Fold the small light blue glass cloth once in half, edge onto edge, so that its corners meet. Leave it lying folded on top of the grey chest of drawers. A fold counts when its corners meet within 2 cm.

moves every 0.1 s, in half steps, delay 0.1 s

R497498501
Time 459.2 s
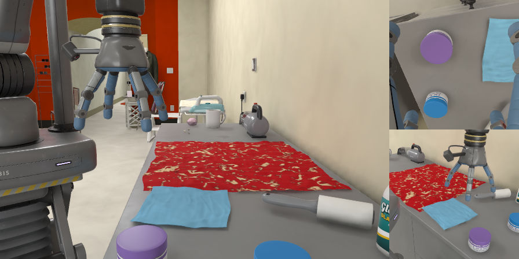C511 R471519378500600500580500561126t500427623i572500623m500572623r428500623e416440412

Ri502500499r498500499
Ri509500496r491500496
Ri512500494r488500494
Ri519500488r481500488
Ri515500490r485500490
Ri511500492r489500492
Ri506500495r494500495
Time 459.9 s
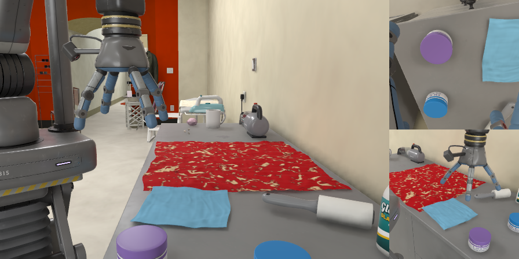C511 R471519378500600500580500561126t500427623i590500614m500572623r410500614e416440412

hold
Rt500501500i502500498m500499500r498500498
R496506509t500512500m500488500
R499520523
R501536539t500511499m500490499
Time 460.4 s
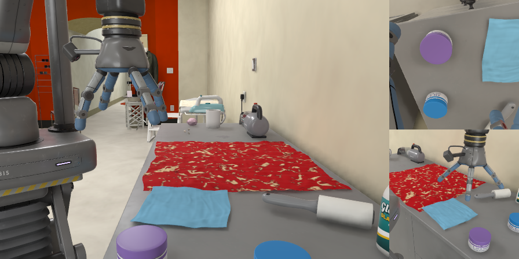C511 R471520379500600500580500561125t500431624i596500609m500569624r404500609e416440412

R502550552t500507499m500490499
R502562559t500506500m500489500
R504572563t500505500m500488500
R503578562t500506500m500488500
R503580557501498498500t500507500m500488500
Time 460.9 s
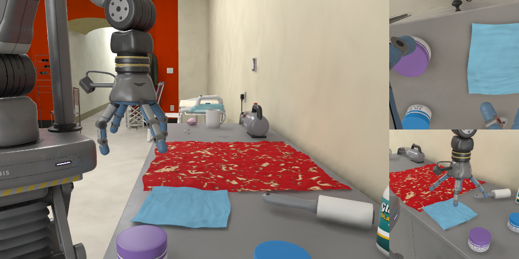C511 R473535393500600500580500561093t500445623i596500608m500551623r404500608e420441415

R503584550t500508500m500488500
R501586542t500508500m500488500
R501582532t500508500m500488500
R499572521t500508500m500488500
R497556512t500511500m500495500
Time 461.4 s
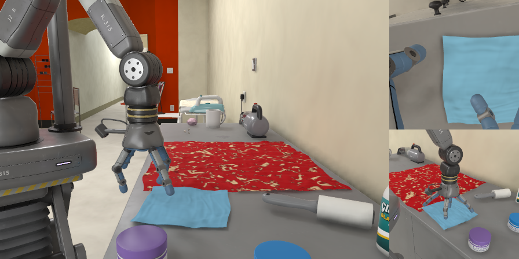C511 R474559405500600500579500561064t500456623i596500608m500534623r404500608e432448416

R497540505t500512500m500495500
R497522501t500512500m500496500
R497506501t500502500m500497499
Rt500508497i498500502m500484494r502500502
Rt500504500i501500500m500499500r499500500
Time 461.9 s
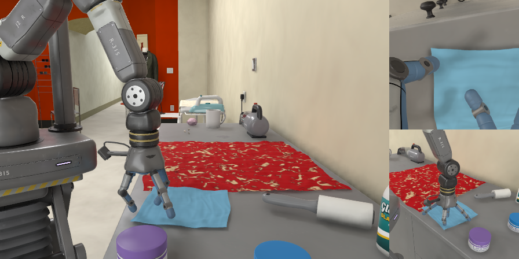C511 R474569407500600500579500561041t500471623i596500608m500525623r404500608e438454415

Rt500511497i498500502m500487495r502500502
Rt500519492i495500504m500478487r505500504
Rt500499501i500500499m500506502r500500499
R496496499
R496494499i504500497r496500497
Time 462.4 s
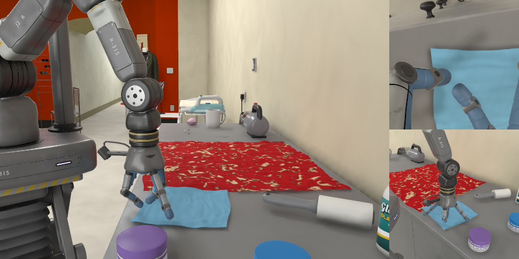C511 R474569407500600500579500561007t500487618i591500613m500507615r409500613e438454415

hold
Ri503500497m500503501r497500497
Ri503500497r497500497
R497500501
R498508499
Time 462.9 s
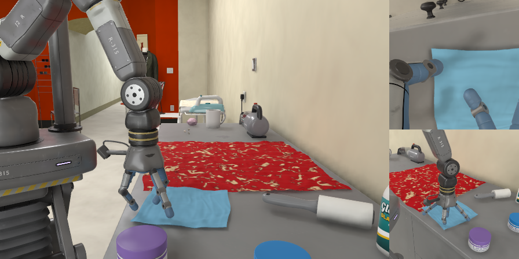C511 R474568407500600500579500561035t500476623i595500610m500524623r405500610e438453415

R500518500499498502500
R500522500
R501520498
R498516499
R497510498
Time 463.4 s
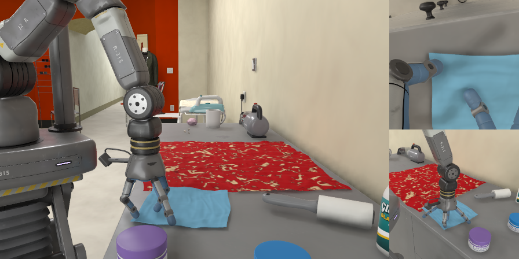C511 R474573407499600500578501562035t500476623i596500608m500524623r404500608e441457415

R498504499
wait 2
R497504501
R497506501
R497506501
Rt500500501m500502501
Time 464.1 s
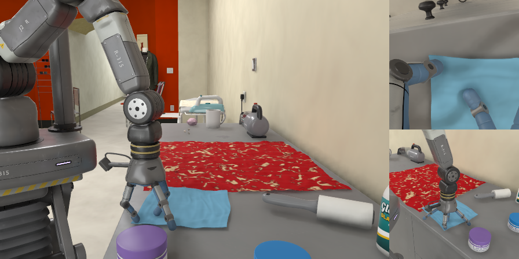C511 R474575406500600500578500562034t500476623i596500608m500523622r404500608e442458414

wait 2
R497504501t500504501m500497501
R497502501t500504500
Rt500505500m500496500
Rt500505500m500495500
Rt500505500
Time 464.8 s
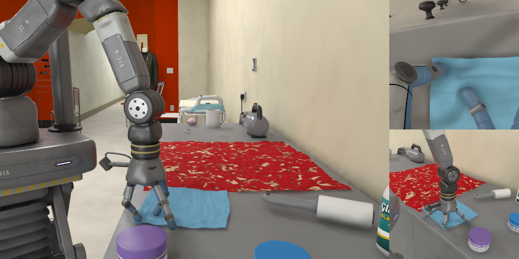C511 R474575407499600500579501562027t500480623i596500608m500521623r404500608e442458414

Rt500504500m500496500
Rt500504500m500496500
Rt500504501m500496501
R497500501t500503501
Rt500503501m500496501
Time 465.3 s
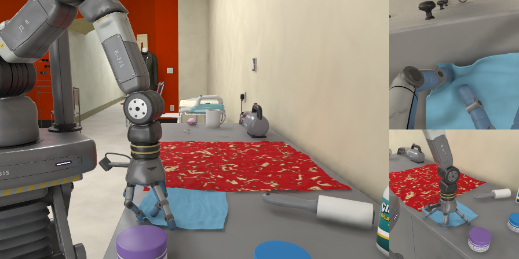C511 R474575406500600500579501562012t500489622i596500608m500514622r404500608e442458414

Rt500504500m500495500
Rt500505500m500495500
Rt500504500m500495500
Rt500504500m500496500
R497492501t500504500m500495500
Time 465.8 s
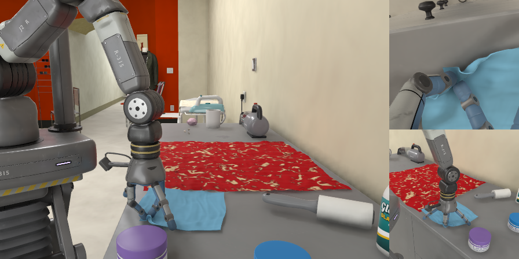C511 R474575406500600500579501562000t500495623i596500608m500508623r404500608e442458414

R497484501t500502499m500498499
R502476501t500512492i498500502m500482489r502500502
R506472506t500522484i495500504m500469476r505500504
R511470512t500528477i495500504m500462465r505500504
R513472513i495500504m500463465r505500504
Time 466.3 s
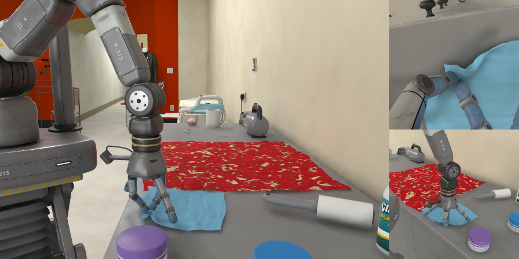C511 R475571407500600500579501562000t500495623i595500610m500507624r405500610e440455415

R509482508i495500504r505500504
Ri495500504r505500504
Rt500527478i494500504r506500504
Ri494500504r506500504
Ri494500504r506500504
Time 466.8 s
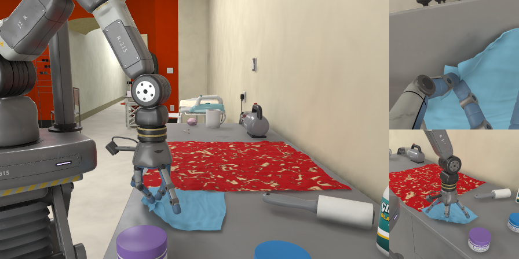C511 R477567409499600500578501562000t500497623i587500616m500507624r413500616e439454417

Ri494500503r506500503
Ri495500503r505500503
Ri496500502r504500502
Ri496500502r504500502
hold
hold
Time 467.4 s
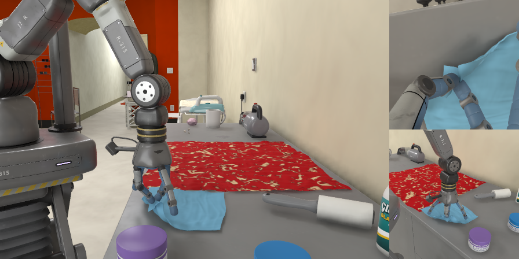C511 R477567409499600500579501562000t500498622i578500621m500507624r422500621e439454417

R513492509500494500500i498500501r502500501
R535486520500484500500
R546484528501462498500
R549484532501436498500
R546486532500424500500
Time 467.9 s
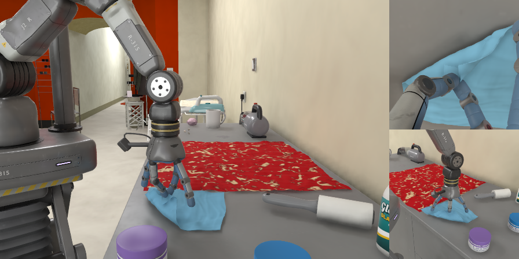C511 R485565413500600500564500577000t500498622i576500622m500507624r424500622e441455419

R539488532500420500500
R532492535501420498500
R528492537501422498500t500525479
R509496542500422500500
R485500545500422500500
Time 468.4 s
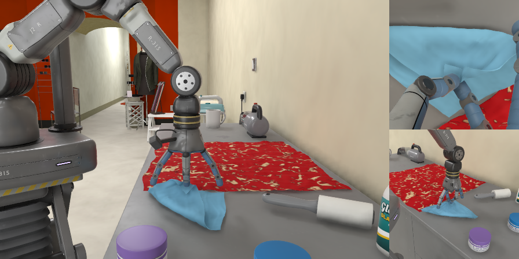C511 R495563423500600500494500600000t500498622i575500622m500507624r425500622e445459425

R460504546501432498500
R440506544501450498500
R438506536500472500500
R450504525500490500500
R471502512
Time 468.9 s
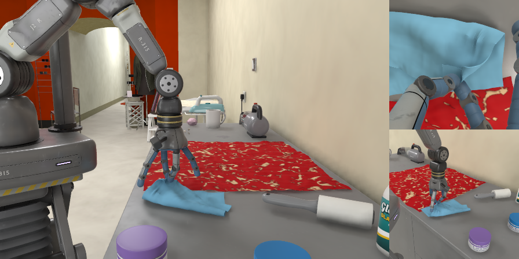C511 R483565434500600499449500586000t500498622i575500622m500507624r425500622e441455431

hold
R497498501
hold
hold
R487512508
R477526516500502500500
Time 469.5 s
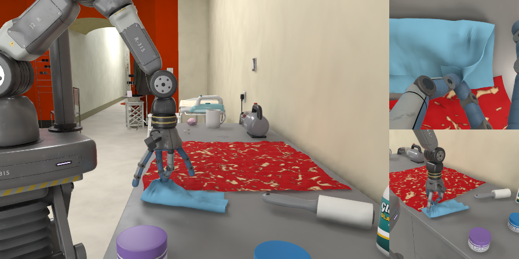C511 R481565436500600500449500586000t500498622i575500622m500507624r425500622e440453432

R477532516500504500500
R482532512
R488518507
R494504501
hold
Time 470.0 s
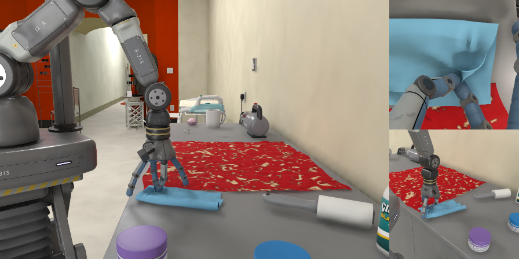C511 R477573439500600500451500587000t500498622i575500622m500507624r425500622e442456434

hold
R503490499510494514500
R508484498520486528500
R512482500527482532500
R512482500529480533500
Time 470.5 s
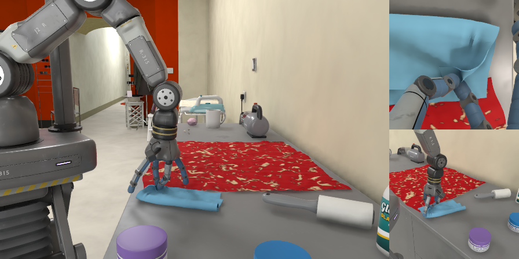C511 R477571439489599506447489584000t500498622i575500622m500507624r425500622e444458432

R512484500528482530500
R512488500526484526500
R506492499516490515500
hold
hold
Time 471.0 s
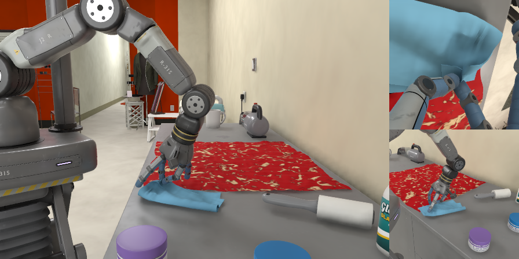C511 R480568439463590525442457569000t500498622i575500622m500507624r425500622e451469426

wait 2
Rr503500500
Rr511500504
Rr511500504
Rr511500503
hold
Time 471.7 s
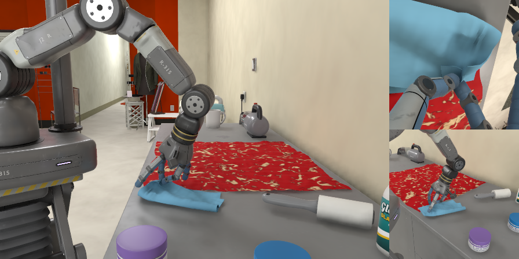C511 R480568439463590525442457570000t500498622i575500622m500507624r432500625e451469426

Rr505500500
Rr505500500
Rr506500500
Rr506500500
Rr506500500
Rr505500499
Rr505500499
R499496502498500503500r505500499
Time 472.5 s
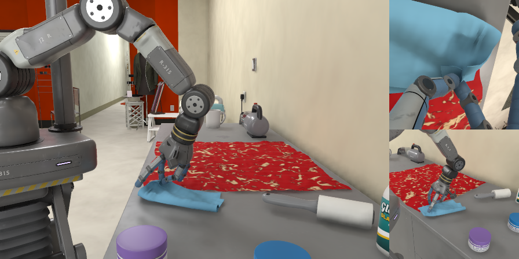C511 R480568439463590525442457570000t500498622i575500622m500507624r449500626e451469426

R501496503489498517500r505500499
R503498507479498529500r505500499
R502498508473496535500r505500498
R502496508471496536500
R503496507474496536500
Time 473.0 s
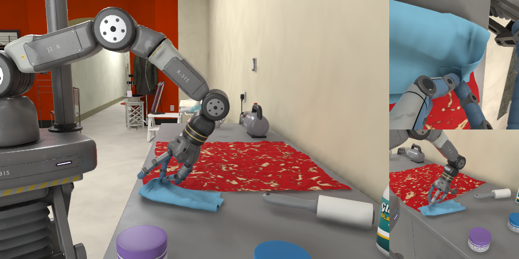C511 R481567440444582509450457575000t500498622i575500622m500507624r456500624e456479430

R501498506476496532500
R498498503484498521500
hold
hold
hold
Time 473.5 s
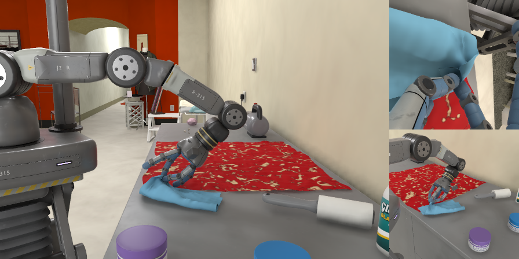C511 R481567441429570496457460581000t500498622i575500622m500507624r457500623e459498435

R497504498506500506500
R497512498511502509500
R497512498
R496506499
R493502503494500494500
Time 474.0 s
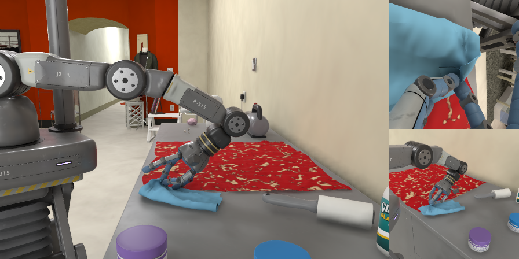C511 R481569441426567500459454579000t500498622i575500622m500507624r457500623e460505434

R492500505488500490500
R490498505484500485500
R488498507482500484500
R488496507480500482500
R490496508478500483500
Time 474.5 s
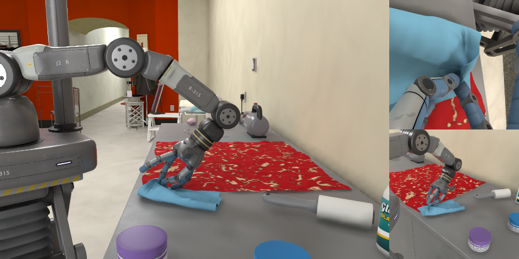C511 R480569442434575492455470584000t500498622i575500622m500507624r460500622e459493437

R491496511476500482500
R491498511473500482500
R491498511470498483500
R491498511470498483500
R489500510475500479500
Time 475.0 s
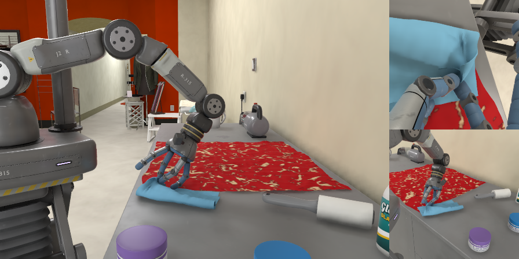C511 R478569444448581472451499587000t500498622i575500622m500507624r459500622e455483444

R488502507480502475500
R488504504487502472500
R487506501494500472500
R487506498498500470500
R487508498501500469500
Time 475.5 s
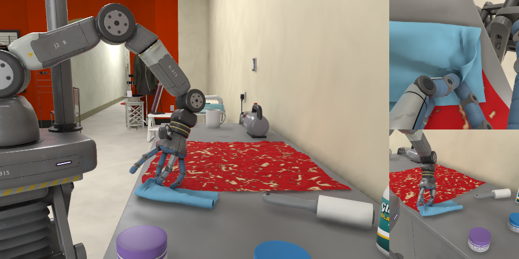C511 R476571445469587462455522587000t500498622i575500622m500508624r460500622e450473449

R489508498503500473500
R489506498505500477500
R492506497506500480500
R492506497505500484500
R494504498503500492500
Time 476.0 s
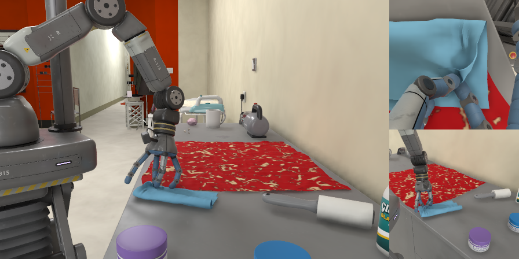C511 R474573445490593466461528588000t500498622i575500622m500508624r460500622e444464449

hold
R498502499500500500500
hold
hold
R498492496513500492500
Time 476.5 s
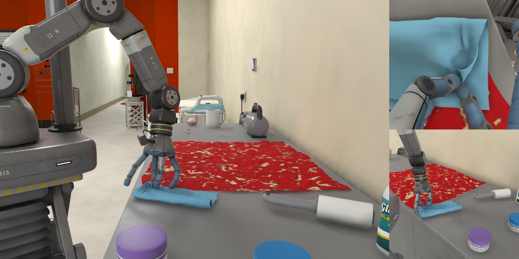C511 R474573445493594467462528588000t500498622i575500622m500508624r459500622e443462449

R497486493528502480500
R494484491539502470500
R494486491541508467500
R496490495529538478500
R498496499514568493500
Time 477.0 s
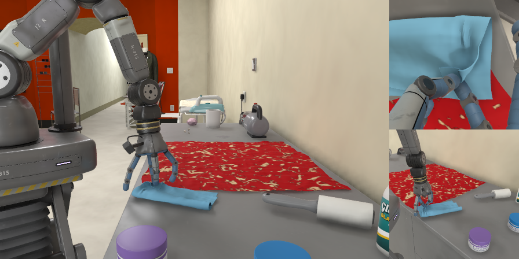C511 R474570444513599494473509596000t500498622i575500622m500508624r457500623e438453440

R500500500507590500500
R498498499504602501500
R497498498504606498500
R495498497502606497500
R498498496502598497500
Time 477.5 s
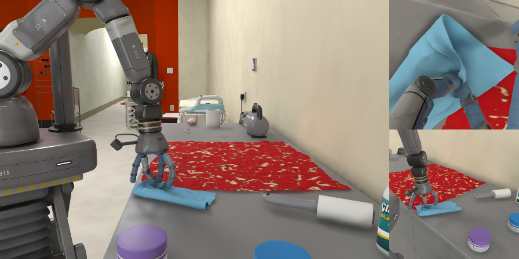C511 R474571444509599490558503581000t500499622i575500622m500508624r457500623e438453440

R499496497501586496500
R498498499499562497500
R497498501499540497500
R496498499499520497500
hold
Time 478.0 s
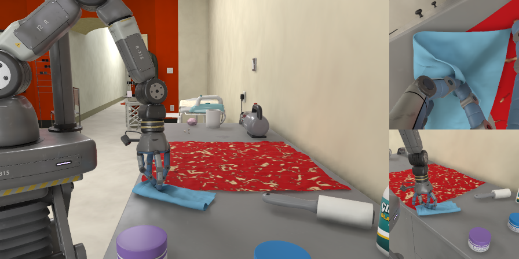C511 R474570443504599487594500533000t500499621i575500622m500508625r457500623e439454441

R498498499
R498498499500500500500
Ri498500500r490500500
Ri493500502r491500501
Ri483500505r484500499
Ri483500505r486500499
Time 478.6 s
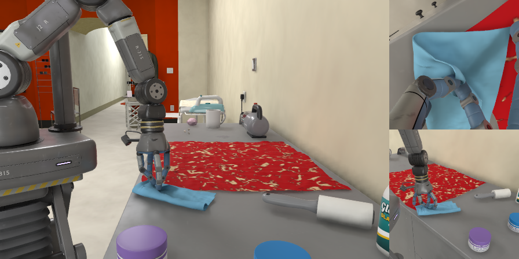C511 R474570443504599486595500532000t500499621i573500623m500508625r451500623e439454441

Ri483500504r488500498
Ri483500502r491500499
Ri483500501r493500499
Ri483500500r494500500
Ri485500499r495500500
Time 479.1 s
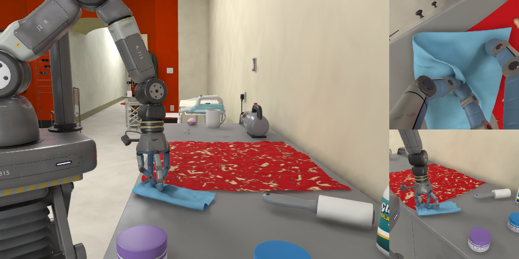C511 R474570443504599486595500532000t500499621i548500628m500508625r435500622e439454441

Ri488500498r495500499
Ri491500498r494500499
Ri493500498r494500499
Ri494500497r495500499
Ri495500497r495500498
